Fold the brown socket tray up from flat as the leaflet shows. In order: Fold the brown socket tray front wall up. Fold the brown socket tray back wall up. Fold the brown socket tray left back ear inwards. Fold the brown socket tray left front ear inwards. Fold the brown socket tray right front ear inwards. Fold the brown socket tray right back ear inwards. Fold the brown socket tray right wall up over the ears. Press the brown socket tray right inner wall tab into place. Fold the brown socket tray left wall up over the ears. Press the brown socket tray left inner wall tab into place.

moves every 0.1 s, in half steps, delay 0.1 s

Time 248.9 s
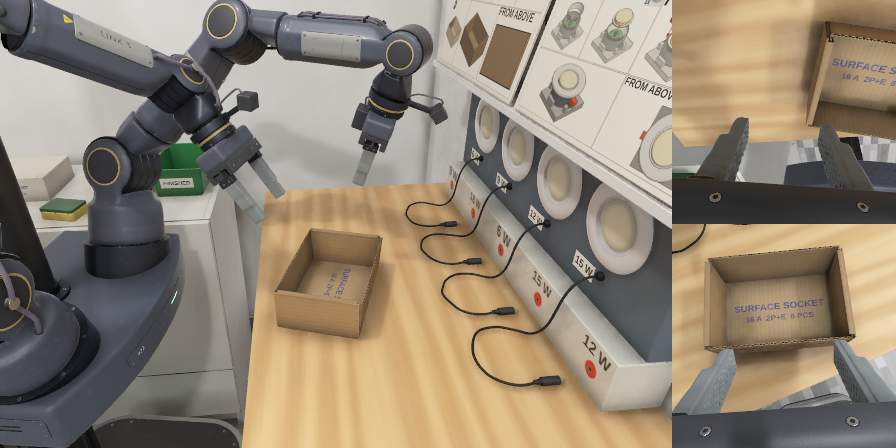C530 R471588414556582488478501402081e394503368 L509586444472595516479510403078e453527465

hold
hold
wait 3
R496498499 L496500497
hold
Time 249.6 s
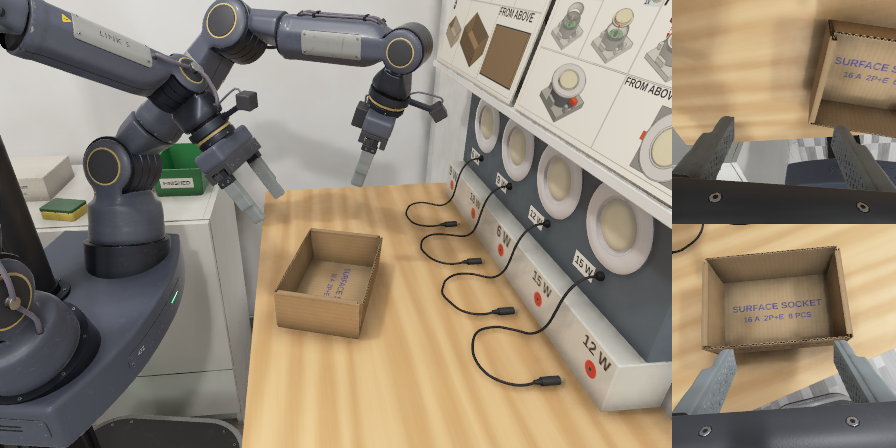C530 R471588414556582487478500403081e394503368 L509586444471595516479510403080e453527465

hold
hold
hold
hold
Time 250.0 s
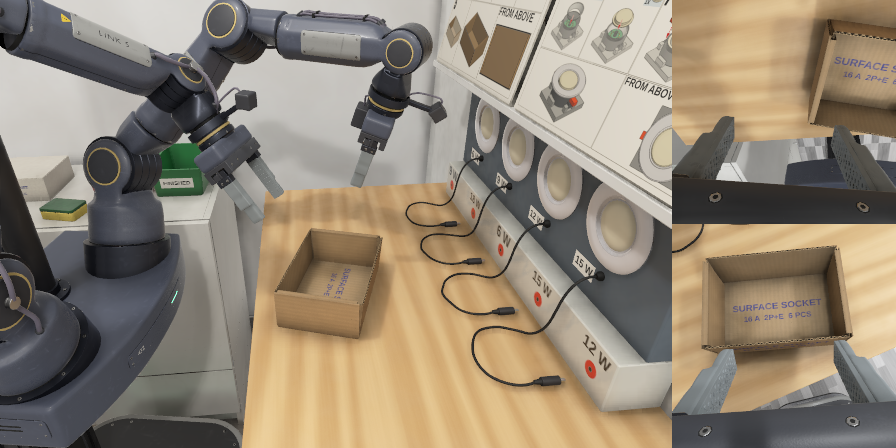C530 R471588414556582487478500403081e394503368 L509586444472595516479510403080e453527465

hold
hold
hold
hold
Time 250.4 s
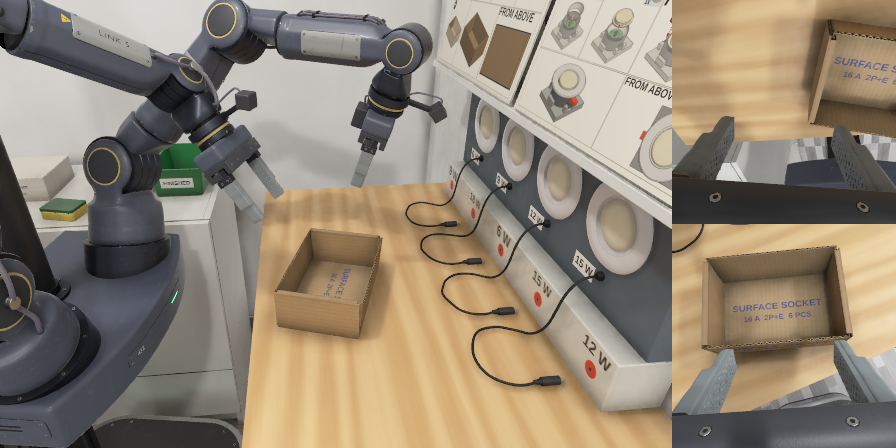C530 R471588414556582487478500403081e394503368 L509586444472595516479510403080e453527465

done
